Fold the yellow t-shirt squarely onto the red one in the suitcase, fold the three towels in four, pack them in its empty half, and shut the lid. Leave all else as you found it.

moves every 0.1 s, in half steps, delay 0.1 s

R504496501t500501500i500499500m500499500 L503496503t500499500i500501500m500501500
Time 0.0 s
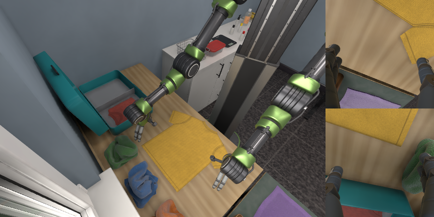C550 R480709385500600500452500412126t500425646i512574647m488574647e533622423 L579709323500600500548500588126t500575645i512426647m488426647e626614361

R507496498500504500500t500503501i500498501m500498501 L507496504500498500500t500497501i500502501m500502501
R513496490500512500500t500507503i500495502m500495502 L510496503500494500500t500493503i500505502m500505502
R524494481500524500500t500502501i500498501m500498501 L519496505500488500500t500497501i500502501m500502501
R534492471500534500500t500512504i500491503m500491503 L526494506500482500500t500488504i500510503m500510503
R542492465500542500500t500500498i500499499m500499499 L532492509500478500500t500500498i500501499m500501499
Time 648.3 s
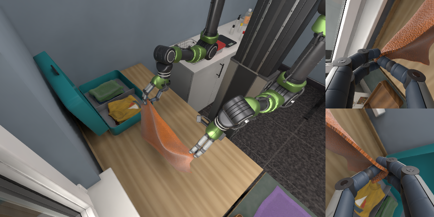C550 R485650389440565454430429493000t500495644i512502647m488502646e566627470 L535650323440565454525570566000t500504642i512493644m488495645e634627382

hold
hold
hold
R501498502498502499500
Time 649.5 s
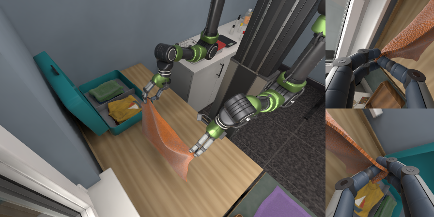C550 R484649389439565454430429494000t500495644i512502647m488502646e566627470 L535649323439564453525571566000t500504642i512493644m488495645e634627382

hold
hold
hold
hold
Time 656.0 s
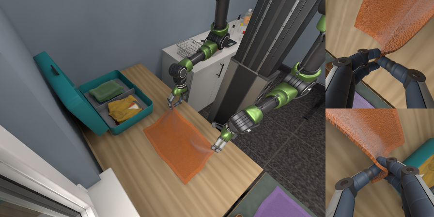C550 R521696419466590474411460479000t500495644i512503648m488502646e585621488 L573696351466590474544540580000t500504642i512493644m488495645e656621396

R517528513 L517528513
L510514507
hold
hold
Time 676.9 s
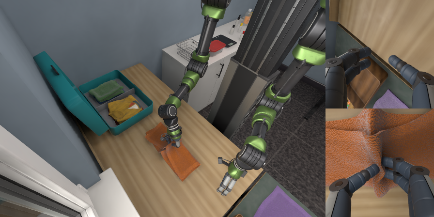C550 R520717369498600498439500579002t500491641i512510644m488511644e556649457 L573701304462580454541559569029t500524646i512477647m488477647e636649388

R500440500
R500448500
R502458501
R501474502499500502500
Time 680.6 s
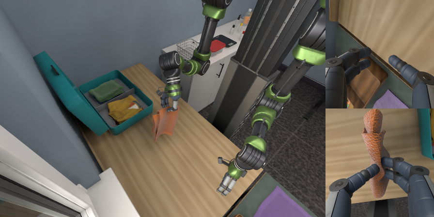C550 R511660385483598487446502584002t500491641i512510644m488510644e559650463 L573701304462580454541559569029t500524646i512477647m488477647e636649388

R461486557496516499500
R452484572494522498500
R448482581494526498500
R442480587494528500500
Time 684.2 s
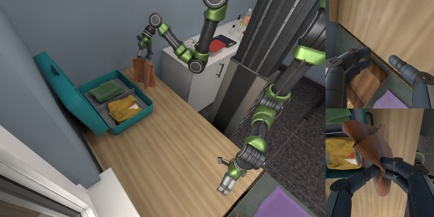C550 R476657485494600496575507565000t500492641i512509644m488510644e556650470 L573702305462580455541559570029t500524646i512477647m488477647e634649390

R493504509 L493496509498500499500 B507454499
L493496510 B508445499
B509441499
B509442499
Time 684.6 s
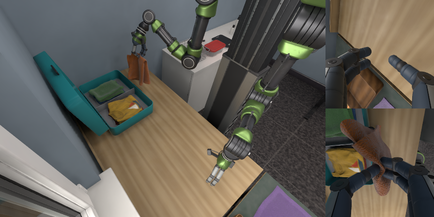C550 R461658499494600496576507565000t500492641i512508644m488510644e541650485 L558701319462580454541559569029t500524646i512477647m488477647e619649405

L505500497 B508449499
B506459499
B504473500
B502487500
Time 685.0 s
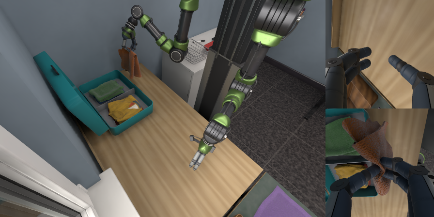C550 R446658514495600496576507565000t500492641i512509644m488510644e529650497 L543701333462580454542559569029t500524646i512477647m488477647e606649418

hold
hold
hold
hold
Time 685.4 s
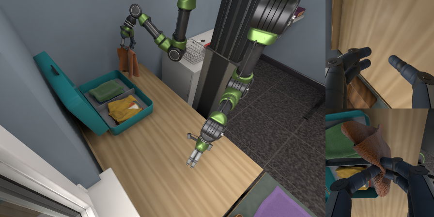C550 R446657514494600496576507565000t500492641i512509644m488510644e529650498 L543702333461580454541559569029t500524646i512477647m488477647e605649418

R496502507
hold
hold
hold
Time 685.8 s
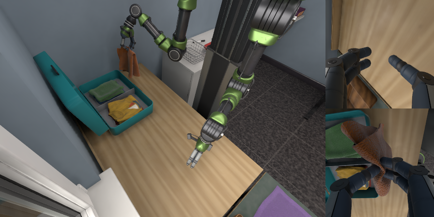C550 R445658515494600496576507565000t500492641i512509644m488510644e528650498 L542701334462580454542559569029t500524646i512477647m488477647e605649418

hold
hold
hold
hold
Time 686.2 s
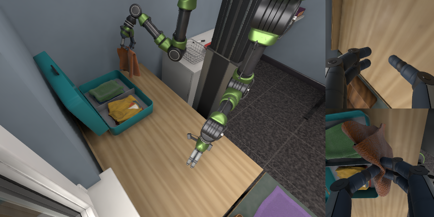C550 R446658515494600496576507565000t500492641i512509644m488510644e528650498 L542701334461580454541559569029t500524646i512477647m488477647e605649418

hold
hold
hold
hold
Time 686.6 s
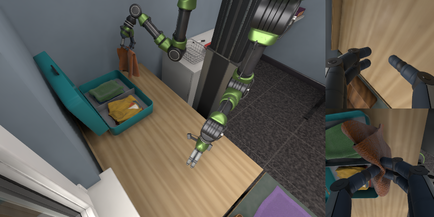C550 R445658515494600496576507565000t500492641i512509644m488510644e528650498 L542701334461580454542559569029t500524646i512477647m488477647e605649418

hold
hold
hold
hold
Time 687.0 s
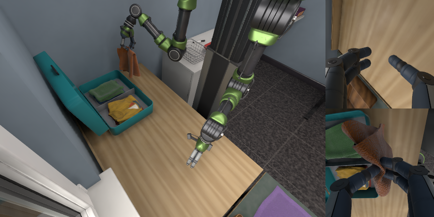C550 R446658515494600496576507565000t500492641i512509644m488510644e528650498 L542701334461580454542559569029t500524646i512477647m488477647e605649418

hold
hold
hold
hold
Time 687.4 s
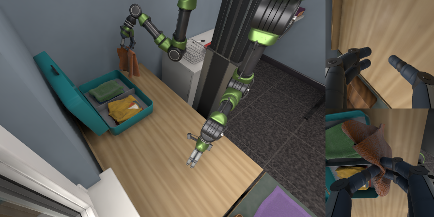C550 R446658515494600496576507565000t500492641i512509644m488510644e528650498 L542701334461580454542559569029t500524646i512477647m488477647e605649418

hold
hold
hold
hold
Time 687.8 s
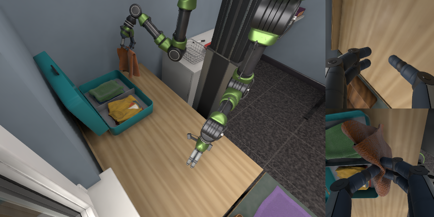C550 R446658515494600496576507565000t500492641i512509644m488510644e528650498 L542701334461580454542559569029t500524646i512477647m488477647e605649418

hold
hold
hold
hold
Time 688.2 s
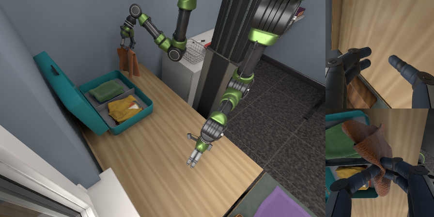C550 R446658515494600496576507565000t500492641i512509644m488510644e528650498 L542701334461580454542559569029t500524646i512477647m488477647e605649418

hold
hold
hold
hold
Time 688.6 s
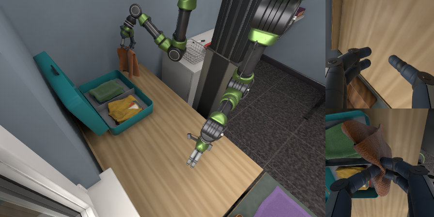C550 R446658515494600496576507565000t500492641i512509644m488510644e528650498 L542701334461580454542559569029t500524646i512477647m488477647e605649418

hold
hold
hold
hold
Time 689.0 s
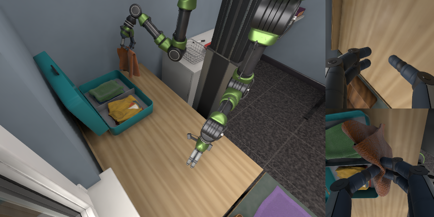C550 R446658515494600496576507565000t500492641i512509644m488510644e528650498 L542701334461580454542559569029t500524646i512477647m488477647e605649418

hold
hold
hold
hold
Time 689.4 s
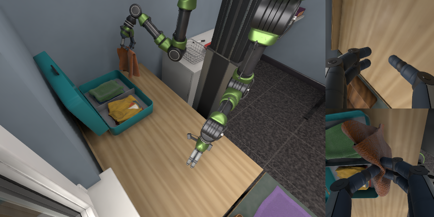C550 R446658515494600496576507565000t500492641i512509644m488510644e528650498 L542701334461580454542559569029t500524646i512477647m488477647e605649418

hold
hold
hold
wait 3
R505512505
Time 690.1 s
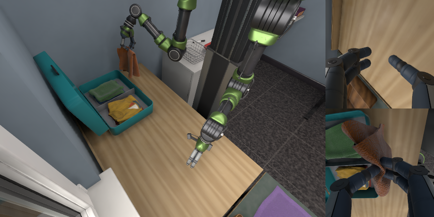C550 R446658515494600496576507565000t500492641i512509644m488510644e528650498 L542701334461580454542559569029t500524646i512477647m488477647e605649418

R506526510501500498500
R503544511
R500552508
R490554497
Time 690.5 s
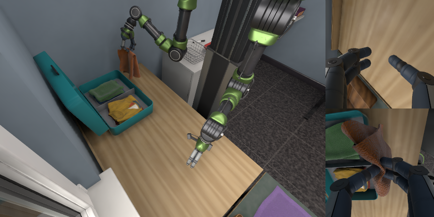C550 R446663516495600496576506565000t500492641i512509644m488510644e530650497 L542701334461580454542559569029t500524646i512477647m488477647e605649418

R480552488
R468544474
R458536463
R450528457
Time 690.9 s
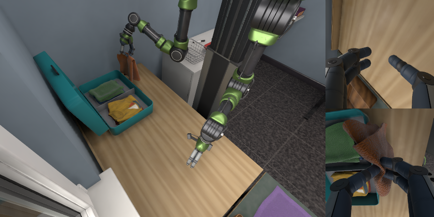C550 R441671513496600497576506565000t500492641i512509644m488510644e531650497 L542701334461580454542559569029t500524646i512477647m488477647e605649418

R447522452
R445520451499502504500
R445520451
R445522451
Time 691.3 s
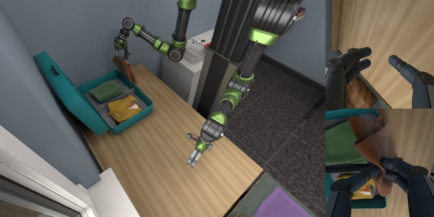C550 R432675505495600497576506565000t500492641i512509644m488510644e527650498 L542701334461580454542559569029t500524646i512477647m488477647e605649418

R445524451499500502500
R447528452500500500500
R447530454
R447532454
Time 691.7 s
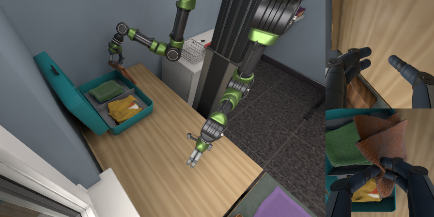C550 R423679497495600497576506565000t500492641i512509644m488510644e521649498 L542701334461580454542559569029t500524646i512477647m488477647e605649418

R447532454500500500500
R449534452501500498500
R449534452
R449536454503502497500
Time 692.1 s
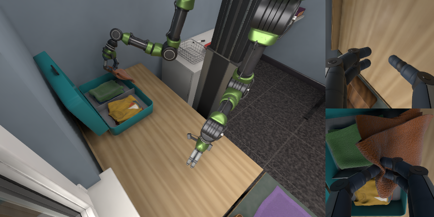C550 R415685490496600497576505565000t500492641i512509644m488510644e515648497 L542701334461580454542559569029t500524646i512477647m488477647e605649418

R449538454
R450538455503500497500
R450540455503500497500
R450540457503500497500
